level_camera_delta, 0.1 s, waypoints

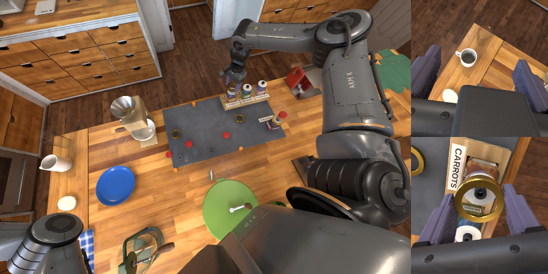R 154 618 549, 0 100 0, -65 0 76, 58. L -698 269 51, -45 70 55, 77 0 64, 94. Base. Head -39 69. Camera 1692, 0 93 36, 100 0 0

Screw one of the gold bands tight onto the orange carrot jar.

R505502505500500500494 L500501499500500499500 B500500500 E499500
